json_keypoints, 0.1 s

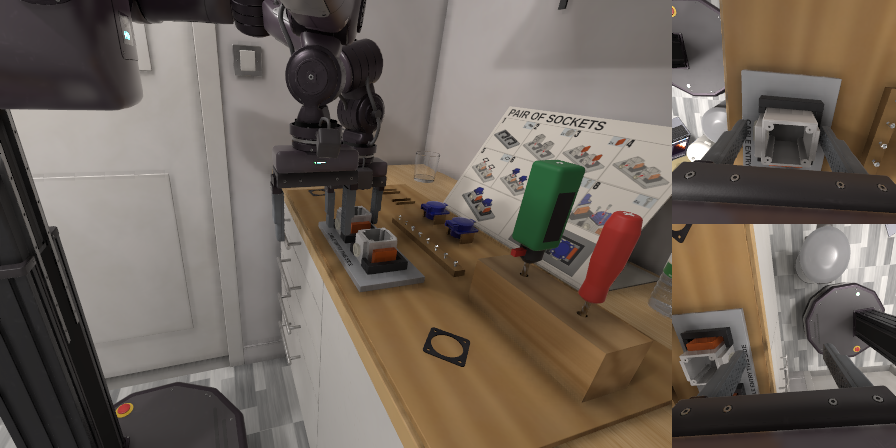R 367 -244 106, 0 0 -100, -100 8 0, 90. L 494 -112 52, -1 0 -100, 100 -7 -1, 84. Base. Camera 220 -673 317, 36 84 -41, 93 -37 5
{"right": {"points": [366.2, -244.8, 225.6, 421.4, -248.5, 105.8, 311.9, -240.1, 105.4]}, "left": {"points": [494.2, -112.2, 171.7, 545.4, -116.1, 51.4, 441.8, -108.3, 51.9]}, "base": [0.0, 0.0, 0.000]}

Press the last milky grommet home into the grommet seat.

{"right": {"points": [366.3, -244.7, 225.4, 421.4, -248.5, 105.5, 311.9, -240.1, 105.3]}, "left": {"points": [493.9, -112.9, 171.5, 545.2, -116.8, 51.3, 441.6, -109.0, 51.8]}, "base": [0.1, 0.0, 0.000]}
